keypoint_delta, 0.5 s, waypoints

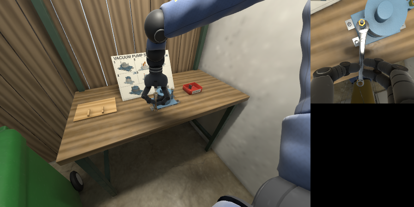R 5 378 468, 2 100 -1, 100 -2 -3, 5, tips 0 -16 159, 15 11 161, -15 11 160. Base. Head -13 39. Camera 473, 0 63 77, 100 0 0

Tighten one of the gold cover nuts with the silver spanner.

R499500504505500500495500501t500511493i500492496m500492496 B500500500
